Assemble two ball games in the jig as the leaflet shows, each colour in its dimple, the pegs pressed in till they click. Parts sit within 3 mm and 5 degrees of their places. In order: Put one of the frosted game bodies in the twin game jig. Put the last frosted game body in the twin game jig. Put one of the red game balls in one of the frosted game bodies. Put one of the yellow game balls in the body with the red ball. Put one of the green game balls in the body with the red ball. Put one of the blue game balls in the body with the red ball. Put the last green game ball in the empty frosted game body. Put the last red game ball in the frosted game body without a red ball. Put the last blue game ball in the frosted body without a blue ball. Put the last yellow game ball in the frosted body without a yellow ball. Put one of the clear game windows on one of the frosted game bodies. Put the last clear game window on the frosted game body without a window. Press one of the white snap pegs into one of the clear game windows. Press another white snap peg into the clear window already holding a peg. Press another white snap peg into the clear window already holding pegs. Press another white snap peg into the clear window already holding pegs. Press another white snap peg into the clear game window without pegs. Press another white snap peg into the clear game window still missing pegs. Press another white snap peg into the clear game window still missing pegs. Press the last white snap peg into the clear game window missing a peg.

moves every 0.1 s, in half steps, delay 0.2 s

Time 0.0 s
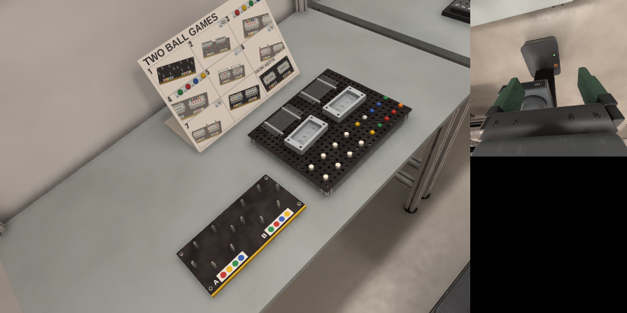C551 R641620412500600501575500566094e665550334

hold
B501500502
B503500507
B507500515
B511500524
R498500500 B514500531
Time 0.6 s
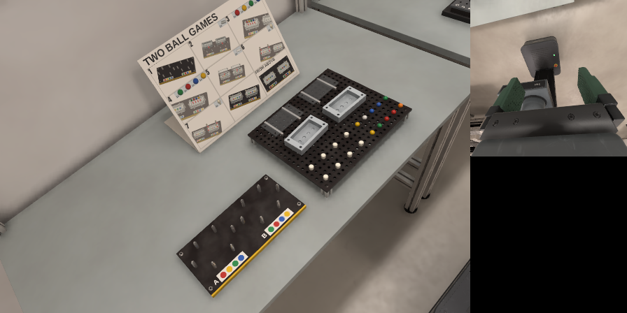C551 R638620412500600501573500568094e664550335

R498500500 B517501538
B520501545
B523501551
B526501555
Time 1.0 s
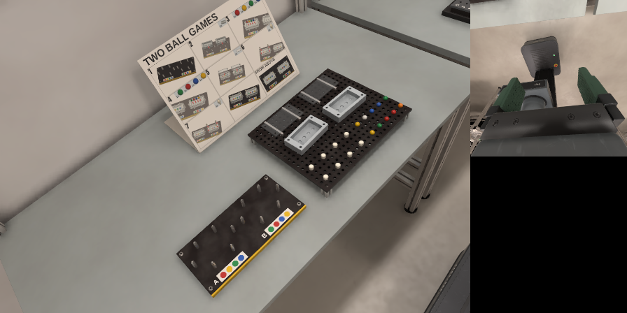C551 R622620412500600501566500576094e657550338

B529502562
R498500500 B532502567
B533502571
B535502574
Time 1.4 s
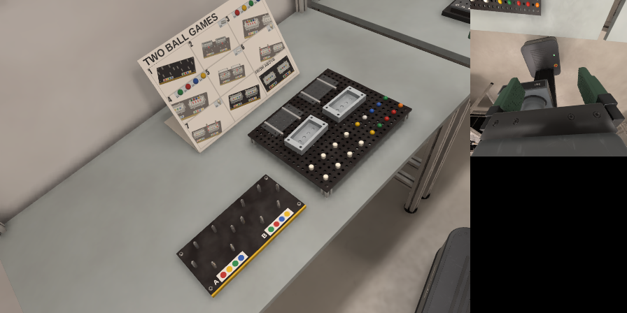C551 R596620409500600501551500586094e643550342

R500500498 B536503578
B538503581
B538503582
B539503583
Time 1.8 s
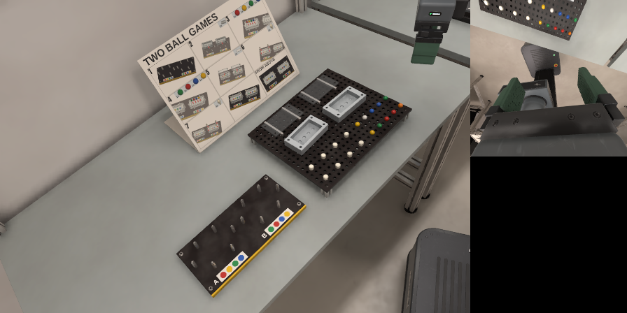C551 R564620397500600500529500596094e626550343

B539503584
B540503584
B539503583
B538503582
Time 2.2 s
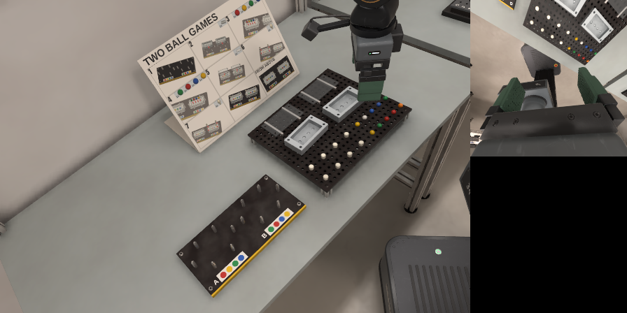C551 R534620377500600500505500600094e607550340

B537503580
B536503576
B534503573
B532503568
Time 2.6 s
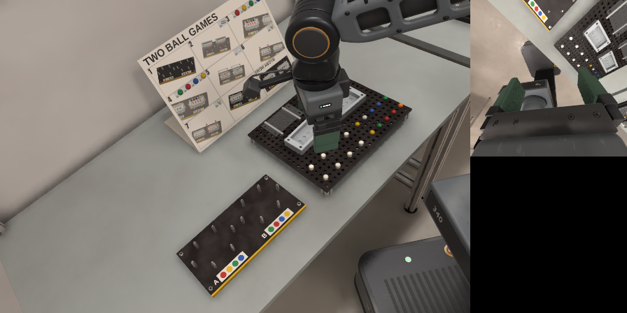C551 R510620350500600500480500598094e590550332

B530502563
B528502557
B525502553
B522502548
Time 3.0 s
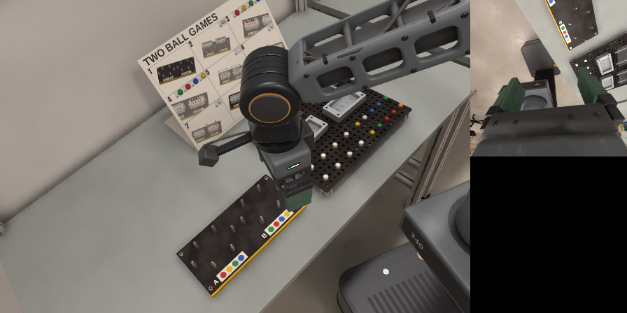C551 R496620326500600500462500592094e578550324

R500500502 B519502540
B516501533
B513501526
B509501520
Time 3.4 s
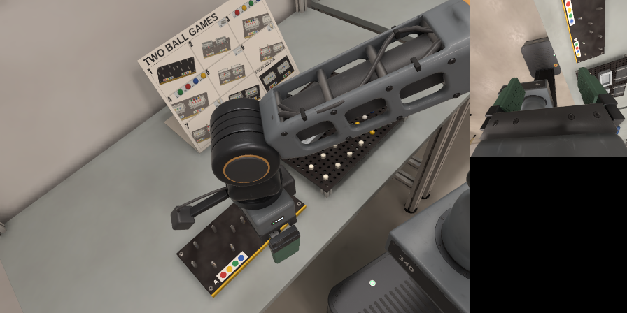C551 R490620308499600500450500587094e572550317

B505501513
R500498502 B502501506
hold
R500500502
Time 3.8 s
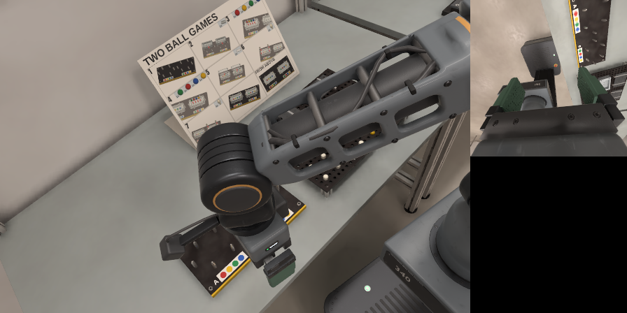C551 R488620303499600500447499585094e570550314

hold
hold
hold
R501504522500500500480 B500500500
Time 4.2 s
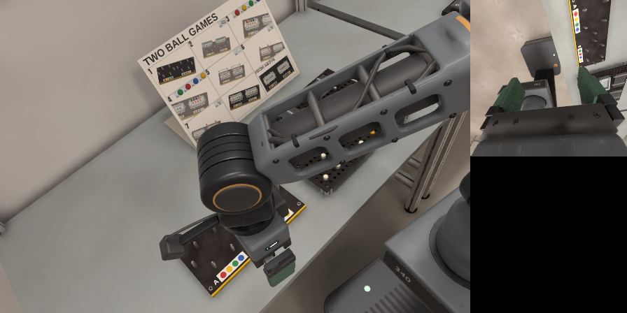C551 R488620303499600500447500585094e570550314

R500508546500498500500
R501512570
R501516586500496500500
R504520596500494500500
